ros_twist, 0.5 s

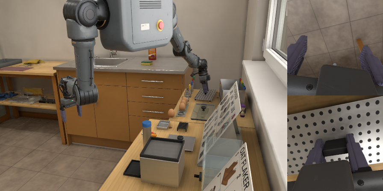R 95 -828 43, -19 -7 -98, -33 94 0, 40. L 450 111 52, 0 0 -100, 0 -100 0, 94. Base. Camera -783 802 613, 65 -69 -31, -74 -68 -4

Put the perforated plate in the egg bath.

right_twist: {linear: {x: -0.005, y: 0.001, z: 0.134}, angular: {x: 0.00, y: 0.02, z: 0.05}}
right_gripper: {position: 0.030}
left_twist: {linear: {x: 0.000, y: 0.000, z: 0.000}, angular: {x: 0.00, y: 0.00, z: 0.00}}
left_gripper: {position: 0.094}
cmd_vel: {linear: {x: 0.000, y: 0.000}, angular: {z: 0.000}}
